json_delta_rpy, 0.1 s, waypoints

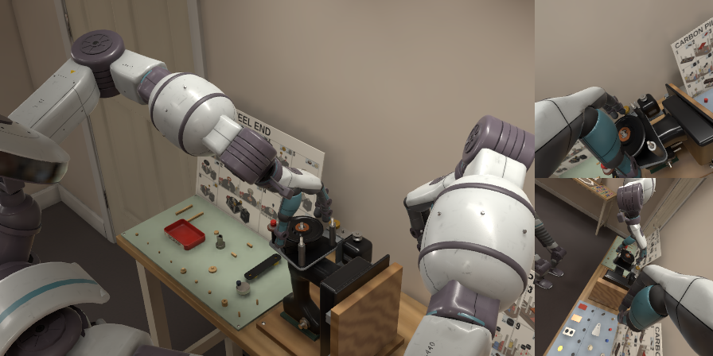R 675 -411 1179, -2 -16 -99, 11 98 -17, 0, tips 21 49 153, 25 66 155, 9 55 85. L 672 -85 1059, 1 0 -100, -100 -4 -1, 106, tips 21 5 154, 34 -121 155, 9 -121 155. Base. Camera -111 -908 1948, 53 63 -56, 75 -67 -4

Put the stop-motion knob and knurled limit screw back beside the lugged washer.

{"right": {"position": {"x": 0.3, "y": -0.4, "z": 0.0}, "thumb": {"thumb_x": 0.1, "thumb_y": 2.0, "thumb_z": -1.0}, "index": {"index_x": 0.4, "index_y": -2.7, "index_z": -0.8}, "middle": {"middle_x": 0.0, "middle_y": -0.3, "middle_z": 0.5}}, "left": {"position": {"x": 0.0, "y": 0.0, "z": 6.0}, "rotation": {"roll": -0.2, "pitch": -0.1, "yaw": -0.2}, "grip": 0.90, "thumb": {"thumb_x": 0.1, "thumb_y": 0.8, "thumb_z": -0.1}, "index": {"index_x": -0.1, "index_y": -0.2, "index_z": 0.0}, "middle": {"middle_x": -0.1, "middle_y": -0.3, "middle_z": 0.0}}, "base": {"forward": 0.0, "left": -0.2, "turn_left": 0.0}}
